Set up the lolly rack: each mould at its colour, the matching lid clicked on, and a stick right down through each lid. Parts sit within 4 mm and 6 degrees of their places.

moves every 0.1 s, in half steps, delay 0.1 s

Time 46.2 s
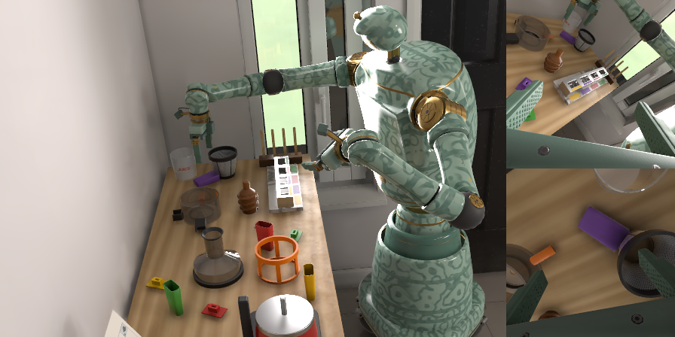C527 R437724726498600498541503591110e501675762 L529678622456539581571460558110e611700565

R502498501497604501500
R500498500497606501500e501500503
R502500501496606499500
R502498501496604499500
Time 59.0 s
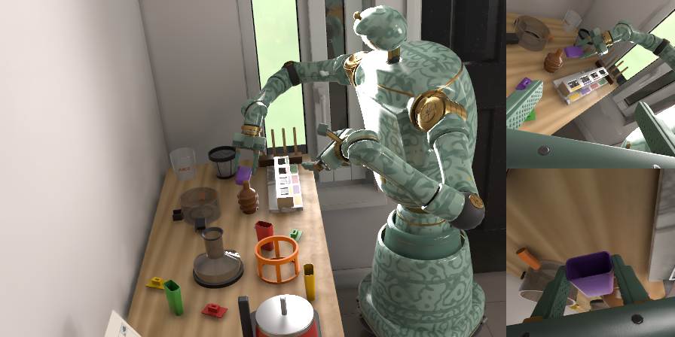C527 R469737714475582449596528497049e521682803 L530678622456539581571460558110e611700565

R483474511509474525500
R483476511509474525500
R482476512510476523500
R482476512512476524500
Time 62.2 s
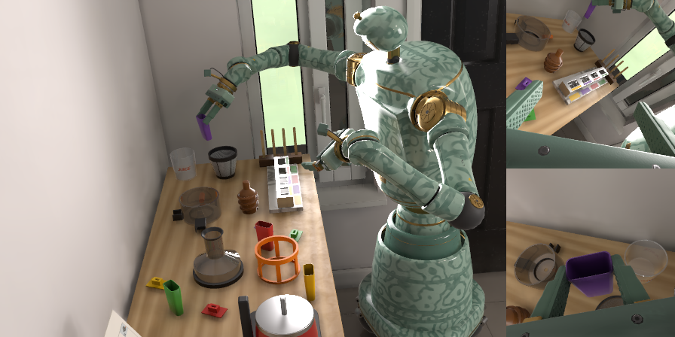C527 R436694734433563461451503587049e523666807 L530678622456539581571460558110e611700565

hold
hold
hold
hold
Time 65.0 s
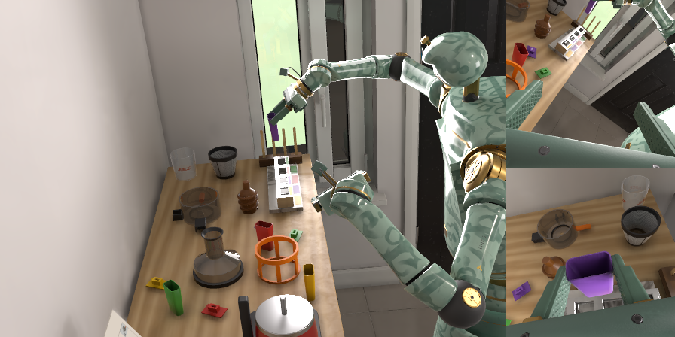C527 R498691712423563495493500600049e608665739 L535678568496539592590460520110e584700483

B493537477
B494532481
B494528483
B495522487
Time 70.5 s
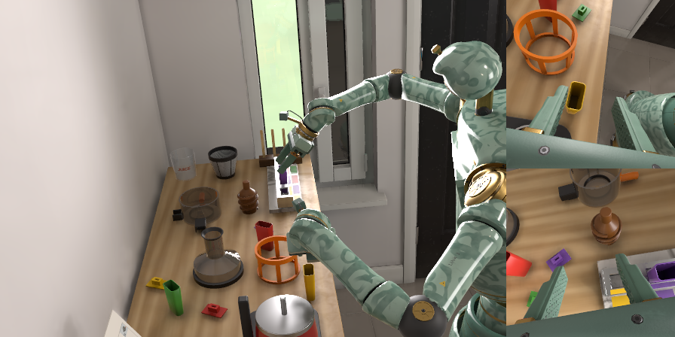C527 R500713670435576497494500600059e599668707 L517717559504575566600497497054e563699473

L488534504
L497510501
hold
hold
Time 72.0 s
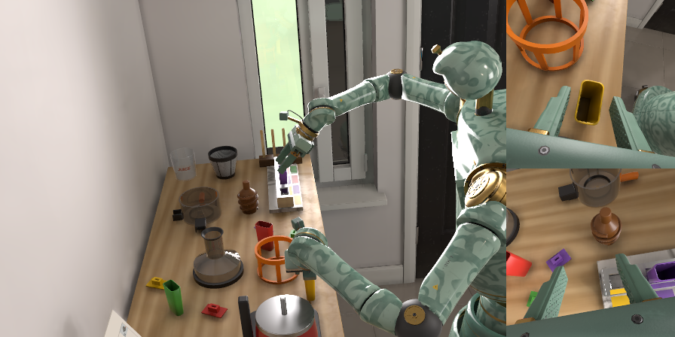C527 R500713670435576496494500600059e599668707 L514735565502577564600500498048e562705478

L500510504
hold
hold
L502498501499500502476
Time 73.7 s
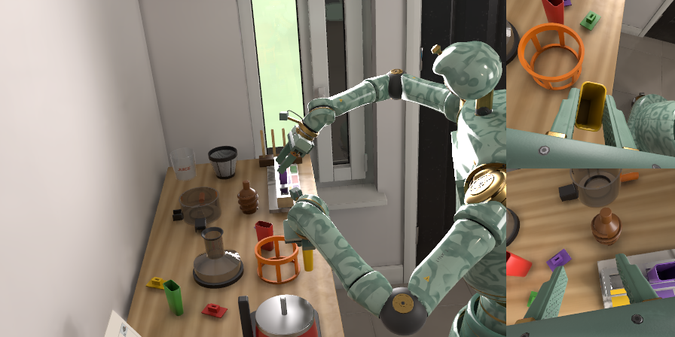C527 R500713670435576496494500600059e599668707 L515715572498577564600500503027e555700483

L511466599502492501500
L512472601500492500500
L511476599500494500500
L511484588502496501500e477498579
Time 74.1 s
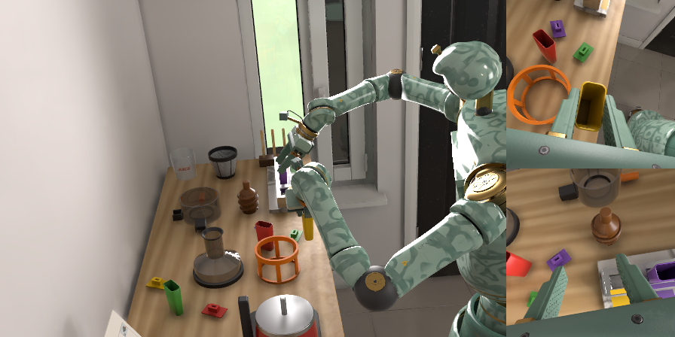C527 R500713670435576496494500600059e599668707 L517706596495577564600500509027e543697505

L509492570
L504498538
L502500512
hold
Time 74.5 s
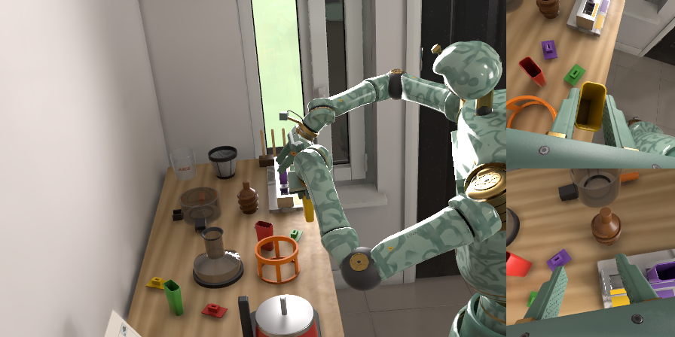C527 R500713670435576496494500600059e599668707 L518704608494577564599500510027e541697513

hold
L500498500
B502499499
B504498496
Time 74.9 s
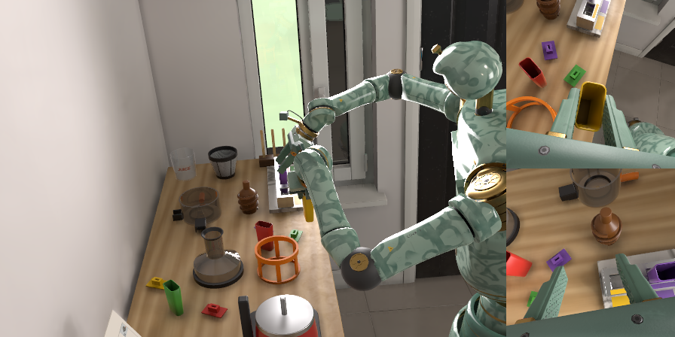C527 R500713670435576496494500600059e599668707 L518704608494576564599500510027e542697513

B507496494
B510494492
B513493489
B515492487
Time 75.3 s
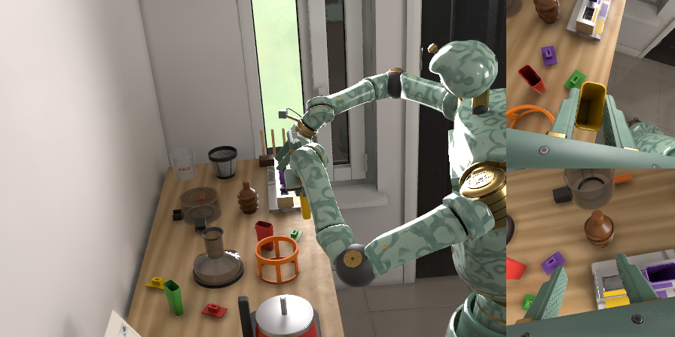C527 R500713674435576497496500600059e599668711 L516704613495576564600500508027e538697517

B517491486
B518490484
B520489483
B520488483
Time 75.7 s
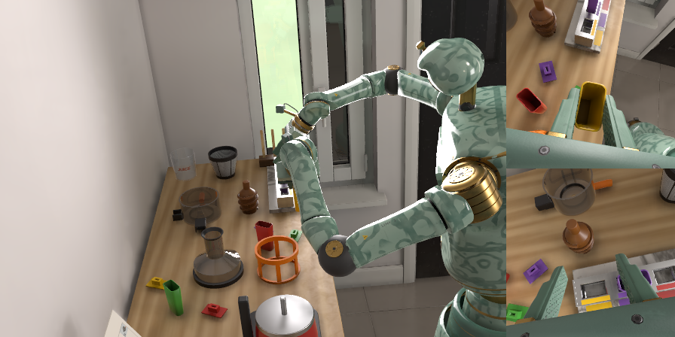C527 R498713687435576500500500600059e599668718 L512704625498576564600500504027e529697528

B520488483
B520489483
B520490483
B518490484
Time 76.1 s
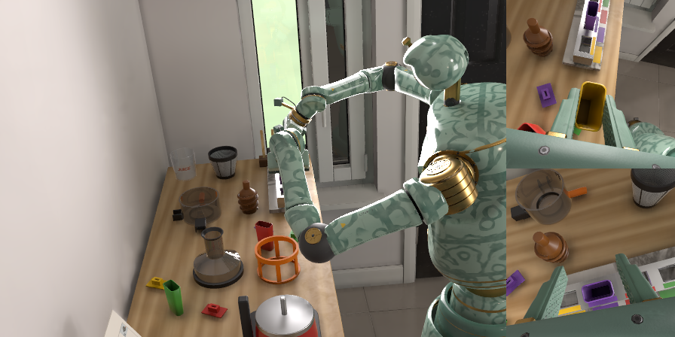C527 R496713702435576504506500600059e599668728 L507704639501577564600500499027e520697542

B516491486
B515492488
B513493489
B510494492
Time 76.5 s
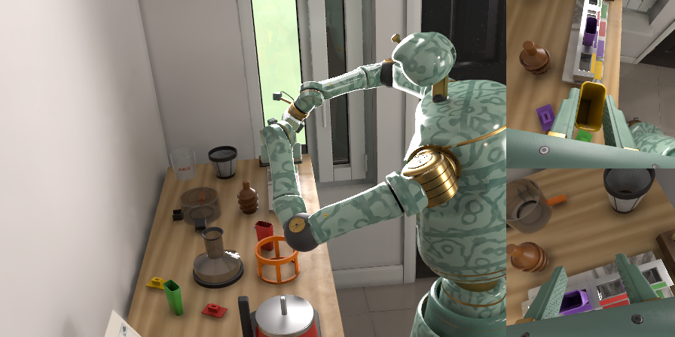C527 R496713715435576507510500599059e599668736 L504704651504577564600500494027e512697554

B507496494
hold
hold
hold
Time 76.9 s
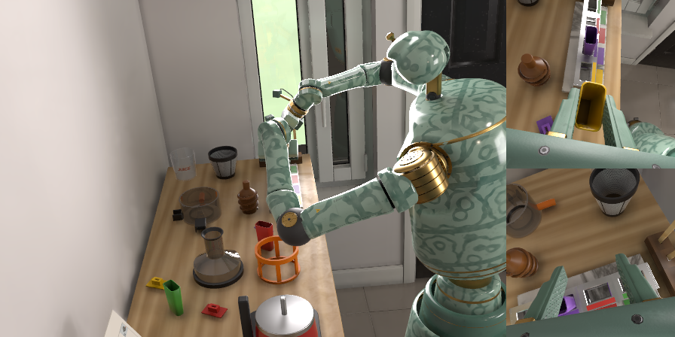C527 R496713720435576508512500599059e600668740 L502704657505577564600500492027e509697559

hold
hold
L508512524500498500500
L515524549500494500500
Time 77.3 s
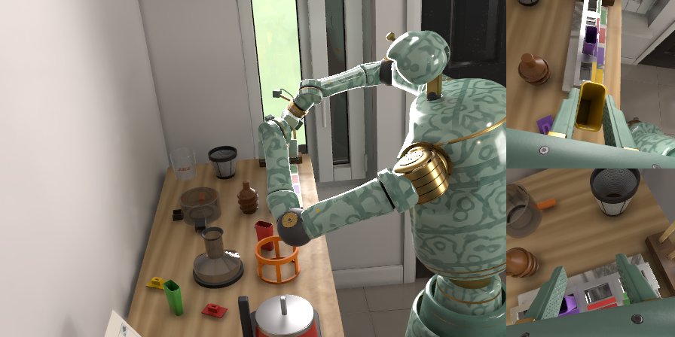C527 R496713720435576508512500599059e600668740 L502704657505576564600500492027e509697559

L520532564500492500500
L523534567499492502500
L524534570499492502500
L522532569502492501500
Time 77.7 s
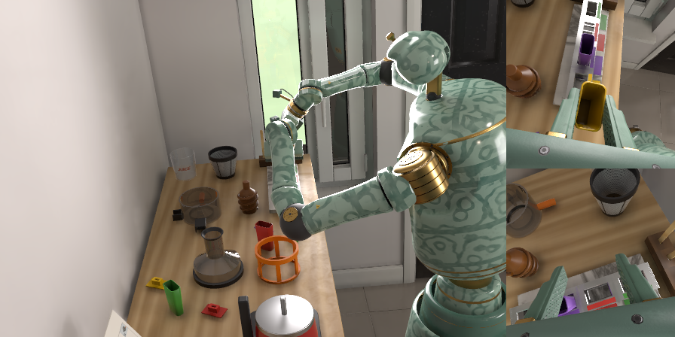C527 R496713720435576508512500599059e600668740 L506711669502577564600500497027e511700569

L519532561
L516532547
L509518527
L503504508
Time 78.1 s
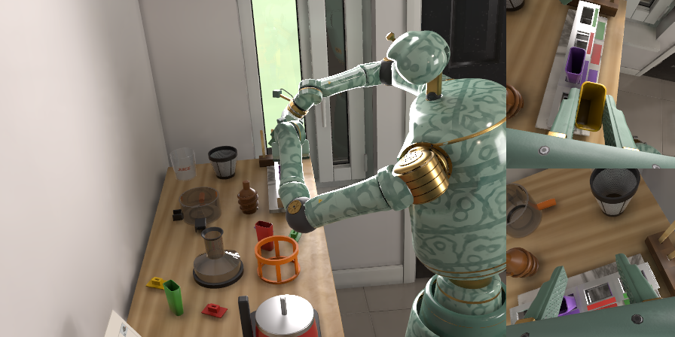C527 R496713720435576508512500599059e600668740 L510719683500577564600500501027e515702580

hold
hold
L472506495497498501500
L447512492
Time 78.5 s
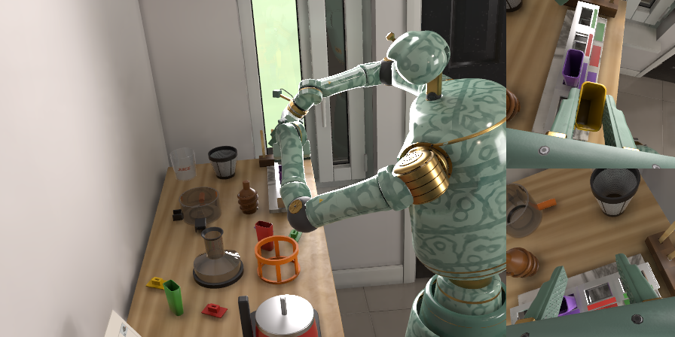C527 R496713720435576508512500599059e600668740 L510720684499577564600500501027e515703581

L457520494
L482528497
L498530499
L501530498
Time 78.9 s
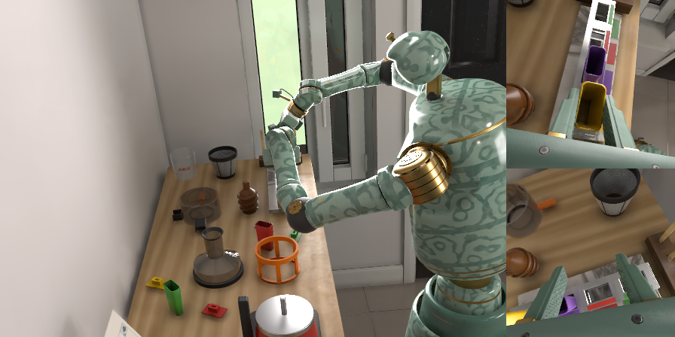C527 R496713720435576508512500599059e600668740 L502724683499577563600500502027e515703580

L501530498
L501528498
L503524499
L503518499
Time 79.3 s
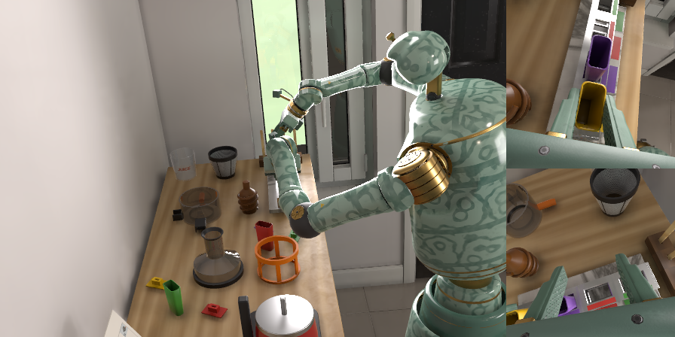C527 R496713720435576508512500599059e600668740 L502731683499577564600500502027e517707580

L503510499
hold
hold
L501500498498500499511
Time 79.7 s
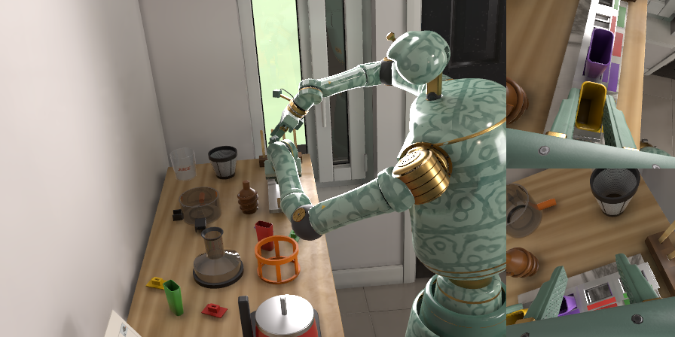C527 R496713720435576508512500599059e600668740 L502733683498577564600501502027e518708579

hold
L501500498
hold
L501494498
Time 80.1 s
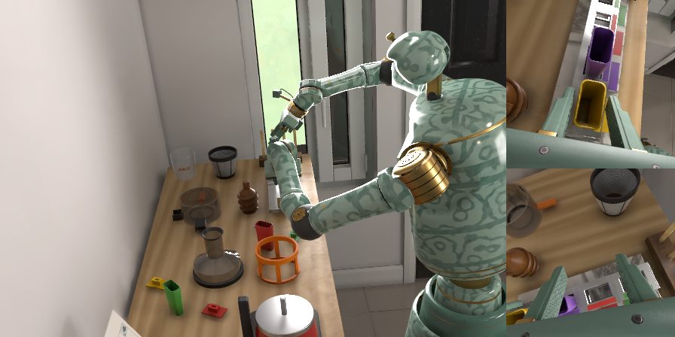C527 R496713720435576508512500599059e600668740 L502734683499578563600500502038e517708580

L500466489
R500500494500498500515 L495440474
R498502463500486500500 L474442451502498501500
R494508427500474500500 L454460432
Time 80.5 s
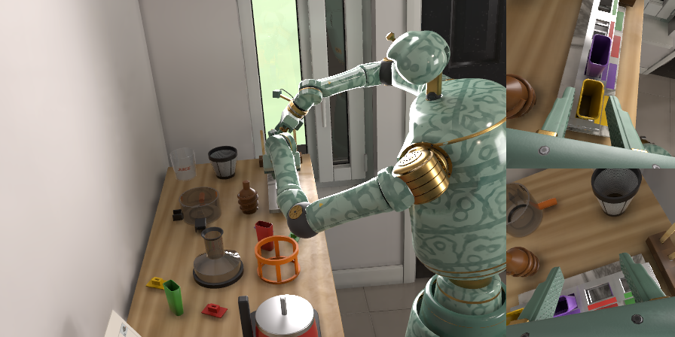C527 R496713719435576506510500600074e600668740 L501725679498577563600501502038e515704577

R491510408500468500500 L439476425
R491512402500464500500 L436482423500498500500e488492442
R494512401500464500500 L436484423
R495510399500464500500 L438486422501498498500
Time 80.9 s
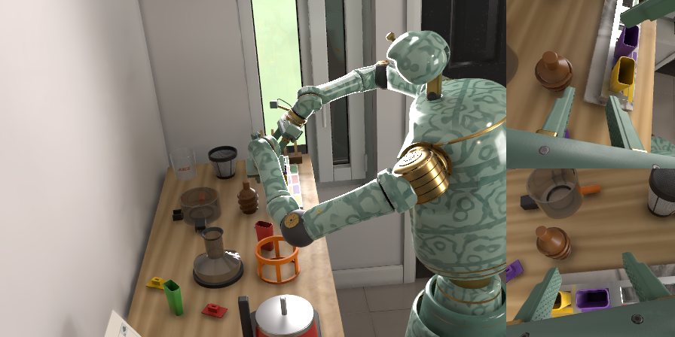C527 R494716696436576488482500598074e593671736 L486719660497577564600501504038e511701561

R495510399500462500500 L438484422
R494512401499462497500 L436484423500498500500
R496510402499464497500 L436482423500496500500
R496508402500464500500e457502468 L438480422
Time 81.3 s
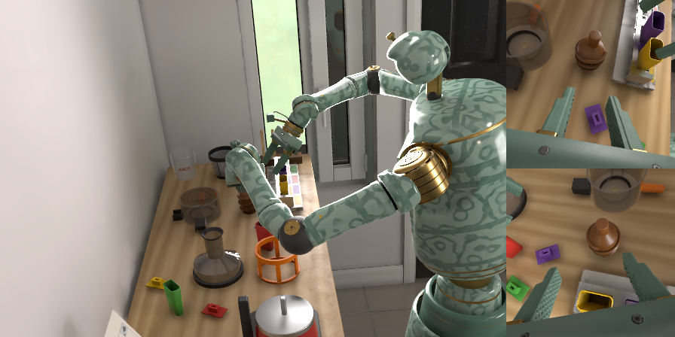C527 R492719674443577471455500589074e584673730 L472716643496576565600500506038e509697549

R496508400500464500500e454502463 L438480422500498500500
R496508400500464500500e454506458 L438482424
R496508402500464500500 L445490433500498500500
R497510404500464500500 L457500451
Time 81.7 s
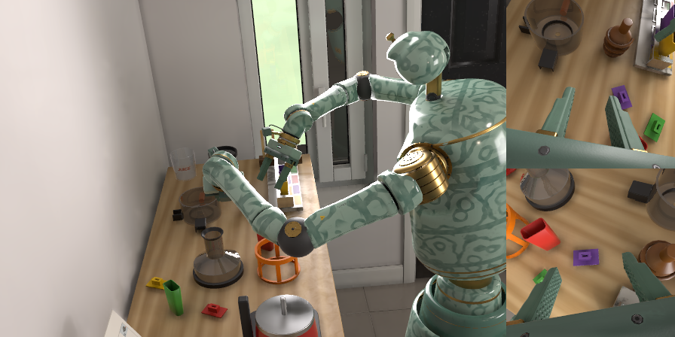C527 R491720654451577458435500576074e576673724 L460712628496576565600500506038e509693543

R498510402500464500500 L476502473
R499512405500466500500 L493500491
R497516415500476500500
R492520432500486500500
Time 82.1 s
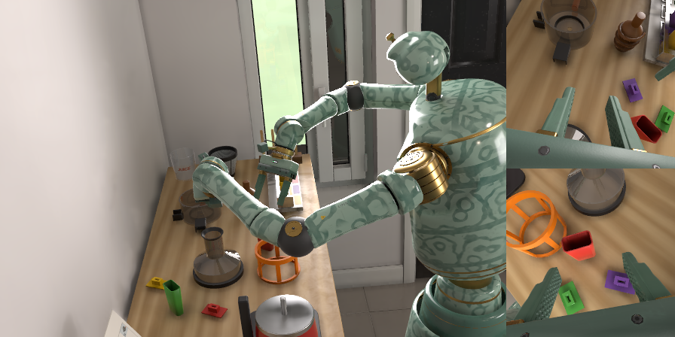C527 R490723633464577447417500556074e566676711 L455713623496576565600500507038e509692541

R496514462
R501504487
hold
hold
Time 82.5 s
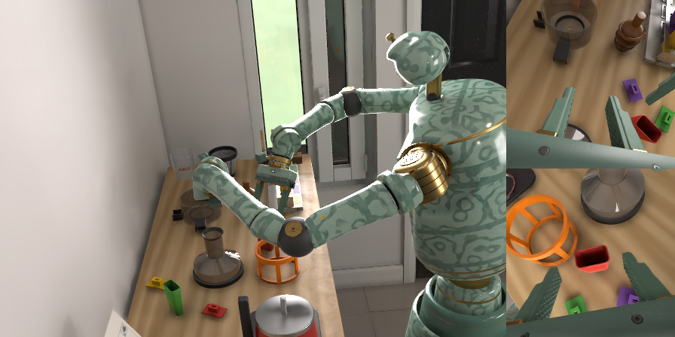C527 R489726626466577446415500553074e562678704 L456713623496576565600500507038e509692541

R491520486499500502494
R482540474499498502500
R485544473
R490536481
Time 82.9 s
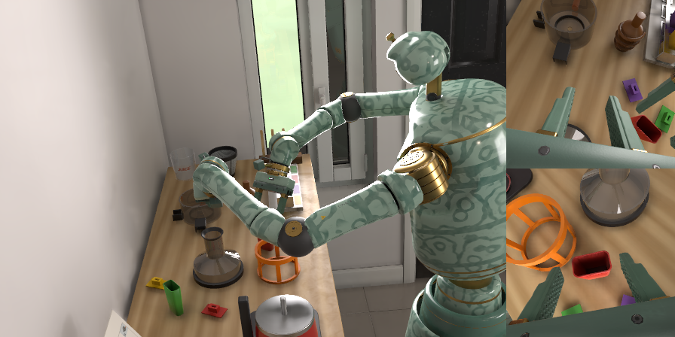C527 R487732622466576445415500552068e560681700 L456713623496576565600500507038e509692541

R494528487
R495518491
R498510495
hold
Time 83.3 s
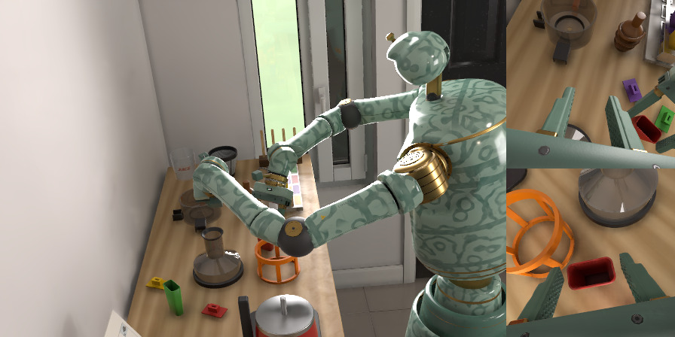C527 R485737620466576445415500552068e559685696 L456713623496576565600500507038e509692541

hold
R502498501500500500478
hold
hold
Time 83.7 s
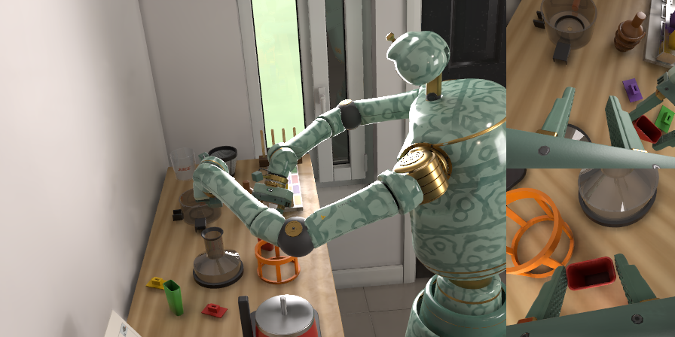C527 R485738620466576445415500552049e559685696 L456713623496576565600500507038e509692541

hold
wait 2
R500462500500506500500 L489486472497490501500
R499426502500510500500 L476474441496480500500
R500404504500516500500 L469472419496476500500
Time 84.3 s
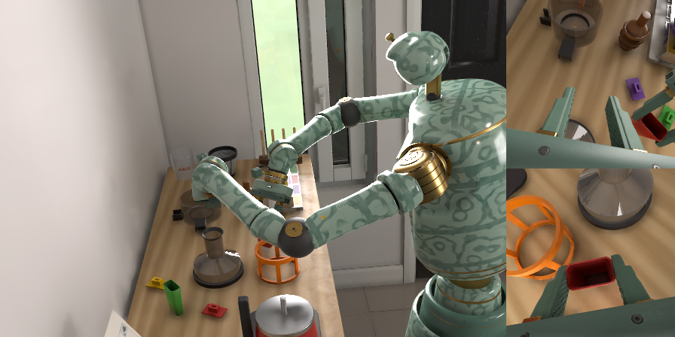C527 R485732620465576446416500555050e559684696 L454711619492577564599500512038e509691539

R500400511500520500500 L464480411496474499500e514490454
R501400524500522500500 L463486408496472499500e515492456
R505402536500522500500 L463490404494472498500
R509412553500522500500 L464492404494472498500
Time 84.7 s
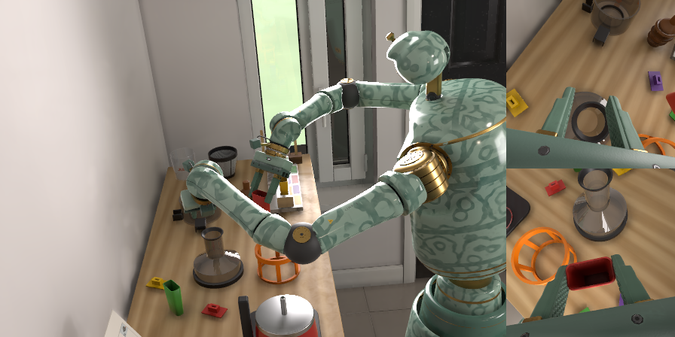C527 R485711624457576452426500567050e560670701 L446707600480579558595500532038e511688529

R512426569500522500500 L464494404494472498500
R514444585500522500500 L464498404494470498500
R518458595500522500500 L463498402494470500500
R521470601500522500500 L465502403494472498500
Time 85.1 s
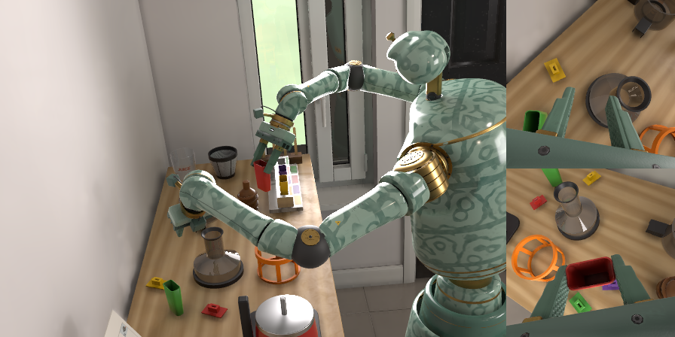C527 R488695643448576461440500580050e569658715 L437706575469582548584500555038e516684519

R522480603500522500500 L466506407496474499500
R522488603500522500500 L469514421496482499500
R524492604500522500500 L474520440498492499500
R525498606501522498500 L485514468
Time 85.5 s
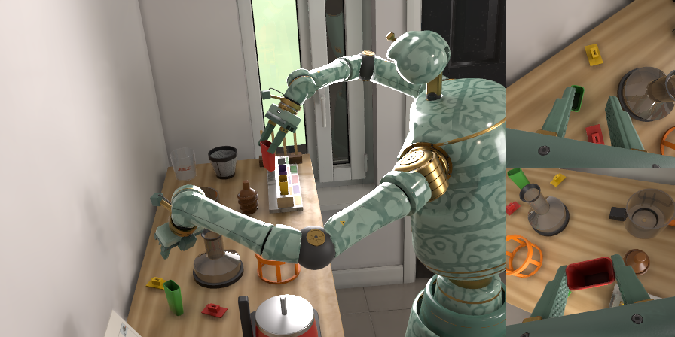C527 R492692663443576469452500588050e578657724 L430709559464583543576500565038e517683516

R526502605501522498500 L497506490
R526506605500522500500
R526512603500522500500 L502498501
R525518600500522500500
